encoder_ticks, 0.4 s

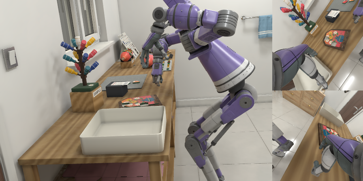R joints 110 41 -97 137 66 -55 11, 313 -1 52, 0 -9 -100, 4 100 -9, 30, tips 16 16 107, 16 78 108, 6 44 74, -10 41 66. L joints 101 134 -43 134 116 -80 -4, 231 412 285, -27 18 -95, -94 17 30, 96, tips 15 12 123, 21 -106 124, 4 -106 125, -12 -107 122. Torso joints 319. Base. Camera -87 1833 560, 28 -92 -27, -96 -26 -11
3300,2518,944,3603,2794,1422,2171,30,16,16,107,16,78,108,6,44,74,-10,41,66,3197,3567,1557,3576,3369,1142,2007,96,15,12,123,21,-106,124,4,-106,125,-12,-107,122,319,0,0,2048

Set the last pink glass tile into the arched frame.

3328,2738,952,3519,3029,1467,1818,30,16,16,107,16,78,108,6,44,74,-10,41,66,3196,3566,1557,3576,3368,1142,2007,96,15,12,123,21,-106,124,4,-106,125,-12,-107,122,319,0,0,2048
